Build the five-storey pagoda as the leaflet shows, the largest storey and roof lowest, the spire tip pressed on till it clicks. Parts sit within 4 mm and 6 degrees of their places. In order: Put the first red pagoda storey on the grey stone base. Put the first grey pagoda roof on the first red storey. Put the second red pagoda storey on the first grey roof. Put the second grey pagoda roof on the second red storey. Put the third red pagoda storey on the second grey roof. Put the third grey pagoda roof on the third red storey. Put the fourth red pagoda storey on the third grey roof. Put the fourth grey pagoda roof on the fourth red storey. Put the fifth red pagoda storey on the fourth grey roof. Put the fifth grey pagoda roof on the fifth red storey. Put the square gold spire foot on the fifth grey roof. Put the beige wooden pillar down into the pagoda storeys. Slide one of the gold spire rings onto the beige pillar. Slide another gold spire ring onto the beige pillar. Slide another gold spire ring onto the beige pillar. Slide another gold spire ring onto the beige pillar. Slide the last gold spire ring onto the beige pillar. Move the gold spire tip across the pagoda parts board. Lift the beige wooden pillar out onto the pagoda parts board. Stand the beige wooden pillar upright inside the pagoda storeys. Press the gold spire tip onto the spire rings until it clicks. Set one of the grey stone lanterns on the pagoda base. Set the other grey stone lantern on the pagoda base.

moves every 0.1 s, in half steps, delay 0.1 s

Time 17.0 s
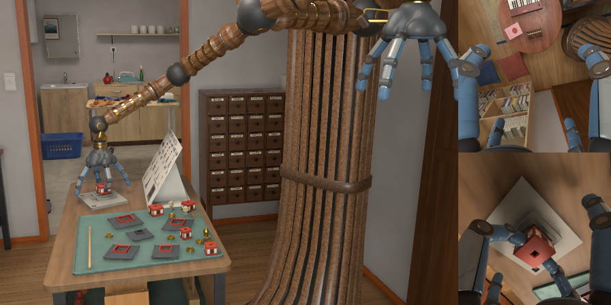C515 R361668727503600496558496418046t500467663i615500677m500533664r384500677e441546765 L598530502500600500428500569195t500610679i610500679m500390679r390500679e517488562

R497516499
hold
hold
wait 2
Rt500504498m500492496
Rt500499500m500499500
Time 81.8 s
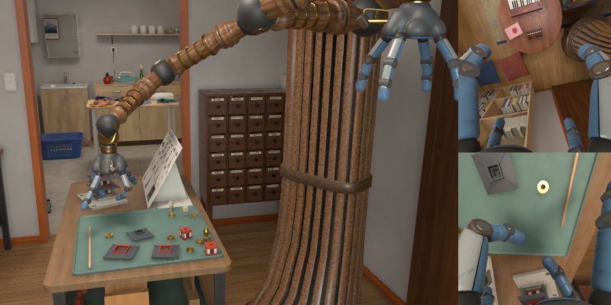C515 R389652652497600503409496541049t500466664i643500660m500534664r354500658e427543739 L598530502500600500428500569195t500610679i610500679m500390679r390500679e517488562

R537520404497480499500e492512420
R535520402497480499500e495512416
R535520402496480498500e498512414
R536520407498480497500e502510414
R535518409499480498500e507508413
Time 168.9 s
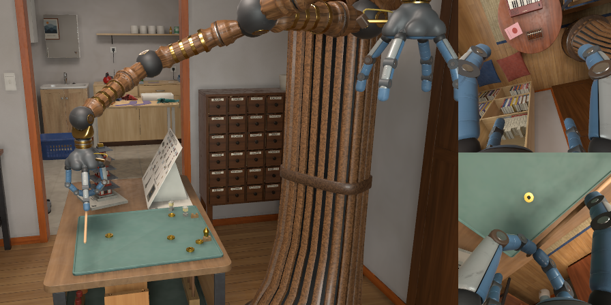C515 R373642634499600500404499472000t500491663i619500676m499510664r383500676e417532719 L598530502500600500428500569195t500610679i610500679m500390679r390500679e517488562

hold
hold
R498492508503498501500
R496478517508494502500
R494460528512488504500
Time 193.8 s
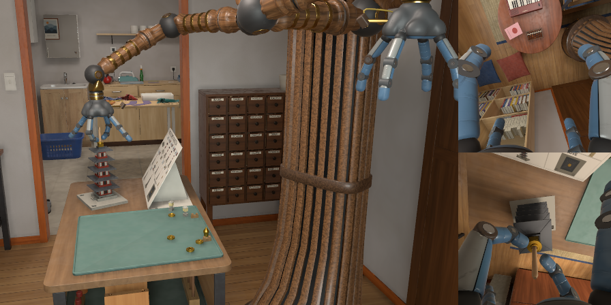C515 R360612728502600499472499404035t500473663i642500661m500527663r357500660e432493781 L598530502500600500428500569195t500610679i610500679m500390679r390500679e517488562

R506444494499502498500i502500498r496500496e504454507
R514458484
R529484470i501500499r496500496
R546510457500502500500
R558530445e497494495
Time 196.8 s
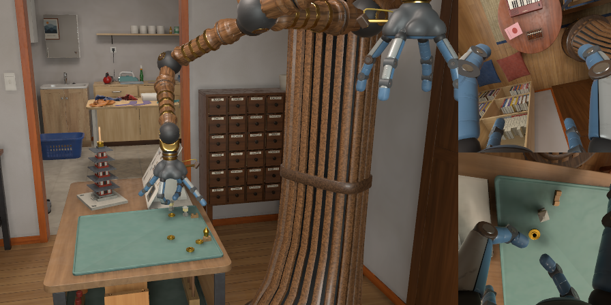C515 R442665678500600499460500408035t500473663i646500658m500527663r357500660e432534762 L598530502500600500428500569195t500610679i610500679m500390679r390500679e517488562

hold
hold
hold
R498500501
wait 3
R497516499
R497528499502500499500
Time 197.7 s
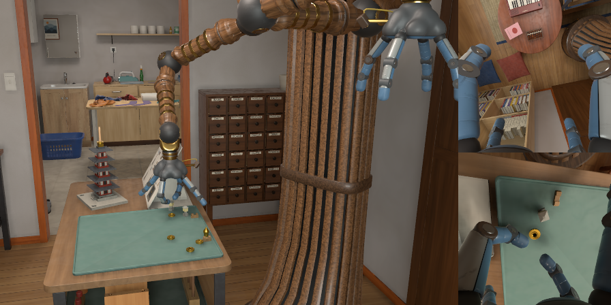C515 R442664678500600499460500408035t500473663i646500658m500527663r357500660e432533763 L598530502500600500428500569195t500610679i610500679m500390679r390500679e517488562

R498542501
R497550502
R497550499
R497540499
R498530501
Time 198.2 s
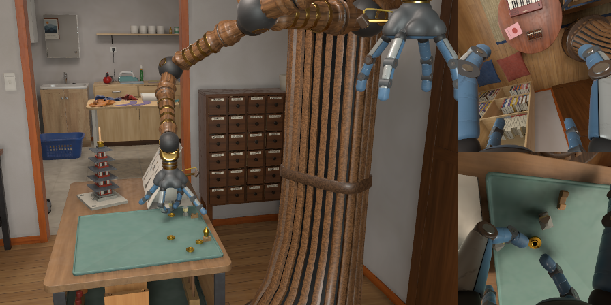C515 R442675678501600500460501408035t500473663i646500658m500527663r357500660e434540759 L598530502500600500428500569195t500610679i610500679m500390679r390500679e517488562

R498520501e517522504
hold
R498504501
R497502502501500502500
hold
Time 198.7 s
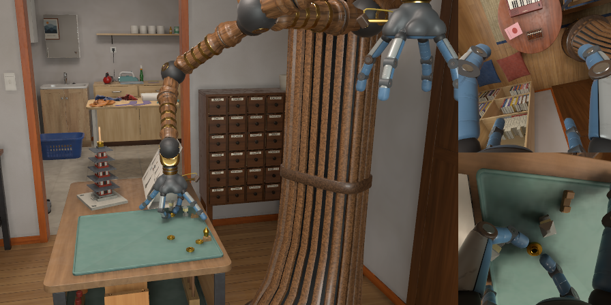C515 R442679678500600500460500408035t500473663i646500658m500527663r357500660e436544759 L598530502500600500428500569195t500610679i610500679m500390679r390500679e517487563

hold
Rt500503500m500497500r497500497
Rt500505500m500495500
Rt500505500
Rt500505500m500495500
Rt500505500m500495500
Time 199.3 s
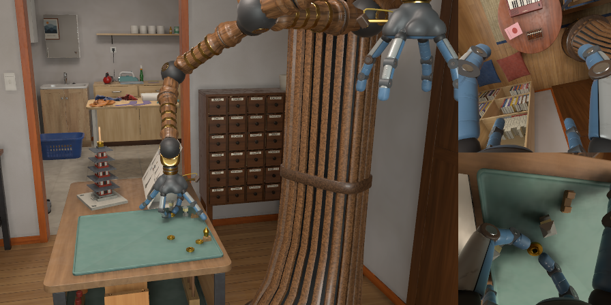C515 R442679678500600501460501408025t500478663i646500658m500523663r358500661e436544759 L598530502500600500428500569195t500610679i610500679m500390679r390500679e517487563

Rt500502500m500498500
Rt500502498i499500501m500497498r497500497
Rt500503497i495500505m500495496r500500499
R497502499i493500506r502500501
R497488499t500504498m500494497r502500502
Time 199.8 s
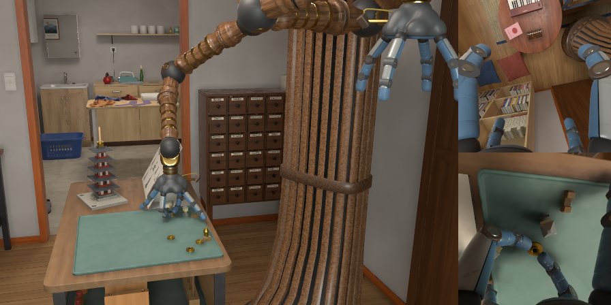C515 R442679678500600501460500408022t500480663i645500659m500521663r360500662e436544759 L598530502500600500428500569195t500610679i610500679m500390679r390500679e517487563

R498474501i496500503
R498462501i499500501m500494496r500500499
R499460498t500505497i499500501m500493495r502500501
R497468499i498500501m500492495r503500502
R497480499t500506496i497500502m500491495r501500501
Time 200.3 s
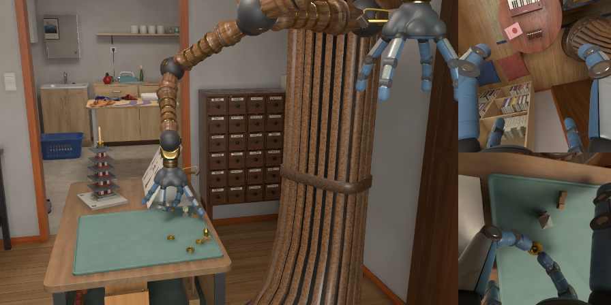C515 R442671678499600501460500408021t500480663i635500667m500521663r367500668e435540762 L598530502500600500428500569195t500610679i610500679m500390679r390500679e517487563

R497492499i497500502r499500500
Ri494500504r499500500
hold
Rr501500501
R496500500
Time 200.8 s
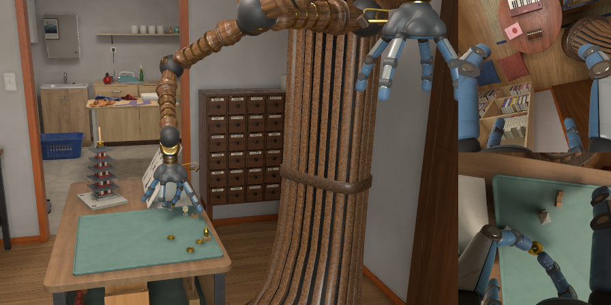C515 R442668678500600501460500408021t500480663i628500672m500521663r369500670e434538762 L598530502500600500428500569195t500610679i610500679m500390679r390500679e517487562

R490492499
R480484498
R459472495500498500500
R441462492499496498500
R423454490499496498500
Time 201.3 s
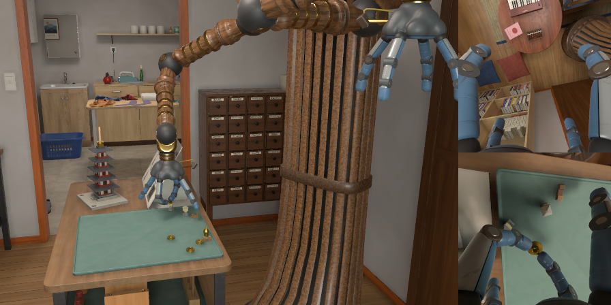C515 R437664678500600501461500408021t500480663i627500672m500521663r371500671e432534762 L598530502500600500428500569195t500610679i610500679m500390679r390500679e517487562

R414446490500496500500
R414442498500494500500
R414440506500494500500e475434497
R417436519500496500500e482430509
R421434528499496498500e491432520
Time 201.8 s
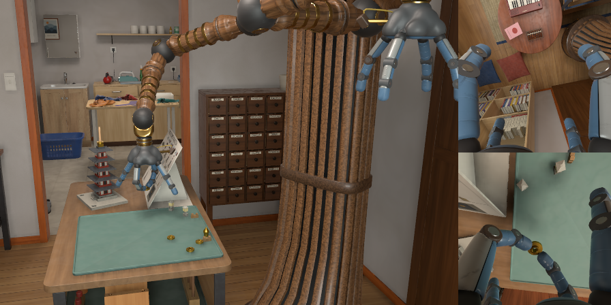C515 R416648677500600500465500406021t500480663i627500672m500521663r371500671e425519761 L598530502500600500428500569195t500610679i610500679m500390679r390500679e517488562

R426436540499494498500e498438523
R430436546500494500500e503440527
R433436551500496500500e507442531
R435436555500496500500e510442531
R437436558500496500500e513442532
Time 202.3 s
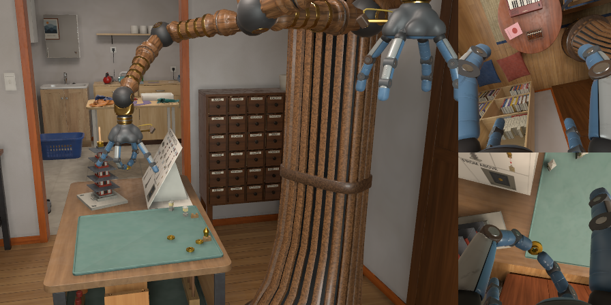C515 R396629687500600500470500405021t500480663i627500672m500521663r371500671e425502769 L598530502500600500428500569195t500610679i610500679m500390679r390500679e517487562

R441438561500496500500
R442438562500494500500
R442438562
R443438564502496499500e517456523
R443440564502496499500i499500501m499491493e518454522
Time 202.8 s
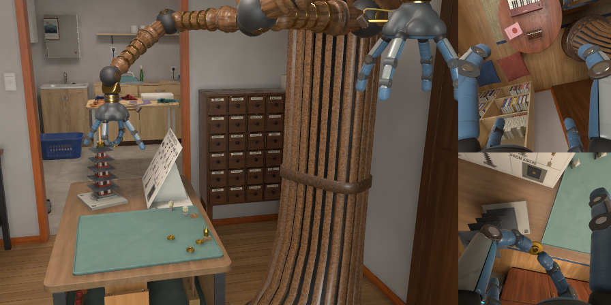C515 R380611704500600499474499403021t500480663i627500672m500521663r371500671e430488778 L598530502500600500428500569195t500610679i610500679m500390679r390500679e517488562

R444442561500496500500e517462520
R447446559500496500500i500500499e516470518
R452450551500496500500i502500498e513470513
R459462544
R464470537500498500500
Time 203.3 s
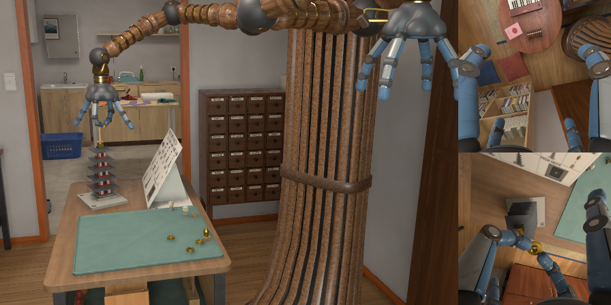C515 R367595721500600500478500402021t500480663i623500674m500520663r371500671e435479783 L598530502500600500428500569195t500610679i610500679m500390679r390500679e517487562

R470482531500498500500
R479498520500498500500
R488508510
R493510504
hold
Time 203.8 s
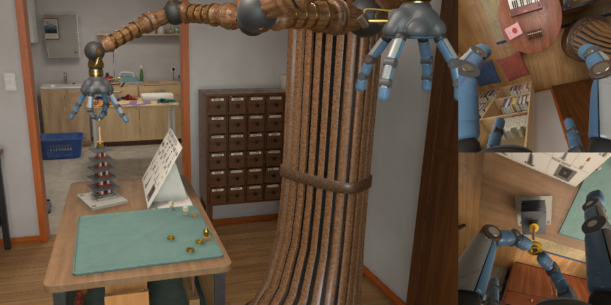C515 R361590728500600499480499402021t500480663i622500675m500520663r371500671e436479785 L598530502500600500428500569195t500610679i610500679m500390679r390500679e517488562

hold
hold
R494514499502500499500
R494526499504500500500
R496532498504500500500e486506485
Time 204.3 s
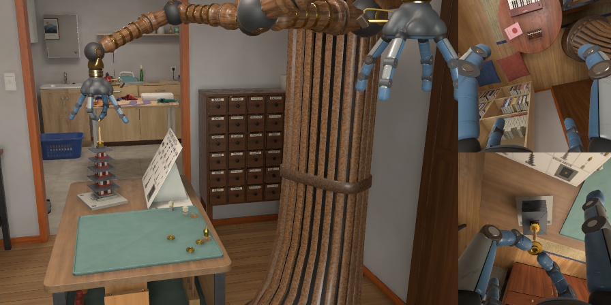C515 R360591728500600500480500402021t500480663i622500675m500520663r371500671e436480784 L598530502500600500428500569195t500610679i610500679m500390679r390500679e517488562

R496532498503500498500e490504488
R496530498
R496532500
R497542502
R498554501m501491495
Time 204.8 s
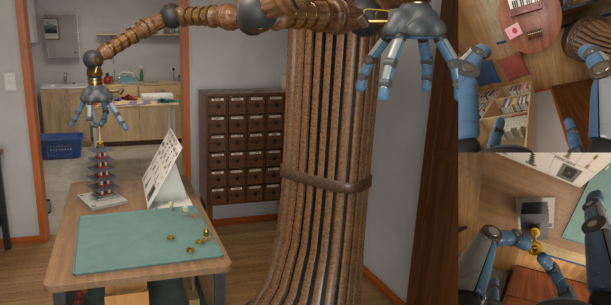C515 R360600728501600502480502402021t500480663i622500675m500520663r371500671e433485781 L598530502500600500428500569195t500610679i610500679m500390679r390500679e517487562

R497556499
R496550500e496520493
R497536499
R497522499
R497512499
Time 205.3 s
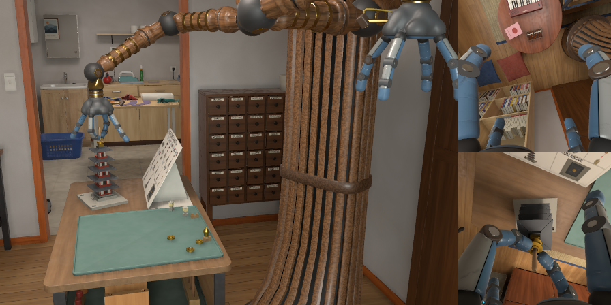C515 R360612728502600502480502402021t500480663i622500675m501520663r371500671e432491780 L598530502500600500428500569195t500610679i610500679m500390679r390500679e517488562

hold
hold
Rt500503498i503500498m499496497
Rt500500501i501500500m500499500
Rt500499500m500501500
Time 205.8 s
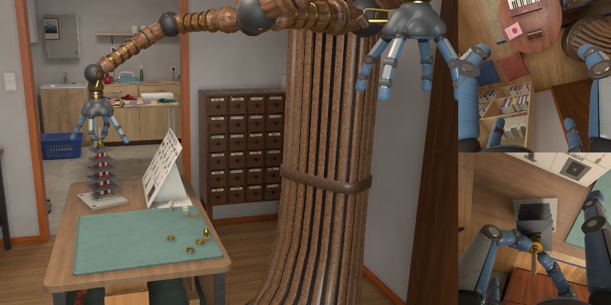C515 R360612727501600502480502402021t500480663i622500676m501520663r371500671e432492780 L598530502500600500428500569195t500610679i610500679m500390679r390500679e517488562

Rt500498500m500502500
Rt500497500m500503500
Rt500496500m500504500r499500499
Rt500495499i512500492m500506500r491500494
Rm499504500r487500490
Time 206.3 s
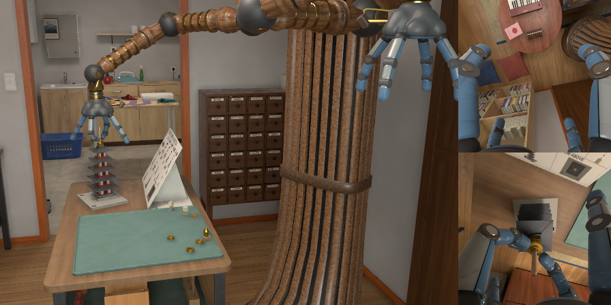C515 R360613728501600502480502402028t500476664i624500674m501524663r371500671e432492780 L598530502500600500428500569195t500610679i610500679m500390679r390500679e517488562

Ri516500488
Ri513500490r491500493
R496496500i510500492
R496484500i506500495r496500497
R497466499
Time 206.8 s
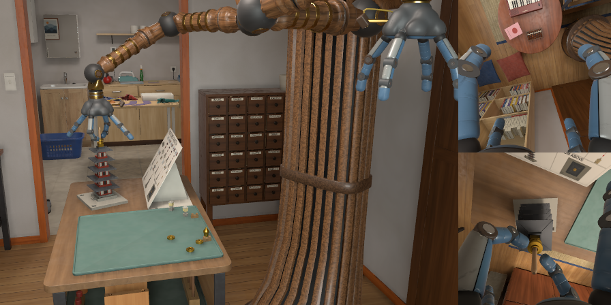C515 R360611728501600502480502402034t500473663i644500659m500527663r356500659e432492780 L598530502500600500428500569195t500610679i610500679m500390679r390500679e517488562

R497450499
R503448493r499500499e508460509
R511458484500498500500r498500498e506460506
R525478468500496500500e504468502
R539498452499494498500e497482495
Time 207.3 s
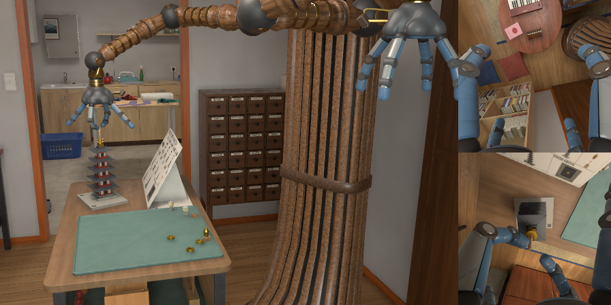C515 R362599725500600502481502402034t500473663i645500658m500527663r356500660e433483782 L598530502500600500428500569195t500610679i610500679m500390679r390500679e517488562

R551518438499494498500r497500497e490498488
R557530429499492498500e488504484
R561536424499492498500e486508481
R561538424499492498500e481514477
R562538426499492498500e480516472
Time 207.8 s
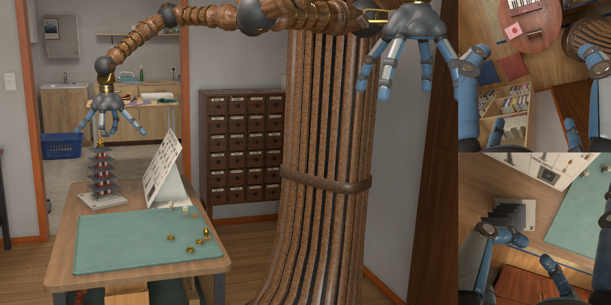C515 R380605704501600502488502401034t500473663i645500658m500527663r357500660e430483777 L598530502500600500428500569195t500610679i610500679m500390679r390500679e517487562

R563538423500490500500e476518465
R564538425500490500500e476526465
R561532424499492498500e476522461
R564540425499492498500e474532455
R562538426500492500500e474532450
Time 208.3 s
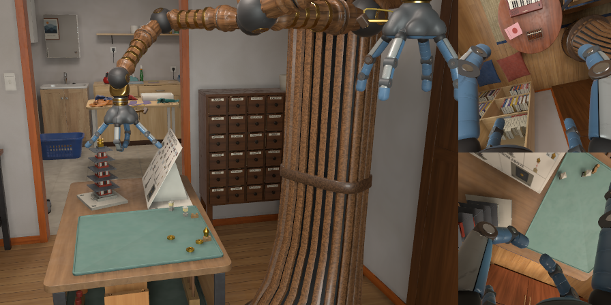C515 R396614685500600502496502400034t500473663i646500658m500527663r357500660e424489769 L598530502500600500428500569195t500610679i610500679m500390679r390500679e517487562

R562538426499492498500e474532448
R562538426499492498500e474536440
R562540426498492501500e477542437
R560540427498492501500e480544437
R562542426499492498500e482548433
